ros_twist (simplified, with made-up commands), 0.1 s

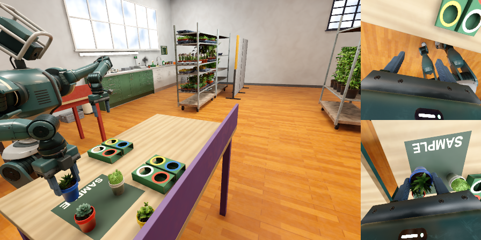R 403 -449 117, 1 3 -100, 42 91 3, 54. L 316 120 178, 0 0 -100, -48 -87 0, 80. Base. Camera 765 -913 501, 3 93 -36, 100 -5 -4

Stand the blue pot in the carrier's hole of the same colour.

right_twist: {linear: {x: 0.018, y: 0.137, z: 0.040}, angular: {x: 0.00, y: 0.00, z: 0.22}}
right_gripper: {position: 0.051}
left_twist: {linear: {x: 0.000, y: 0.000, z: 0.000}, angular: {x: 0.00, y: 0.00, z: 0.00}}
left_gripper: {position: 0.080}
cmd_vel: {linear: {x: 0.000, y: 0.000}, angular: {z: 0.00}}
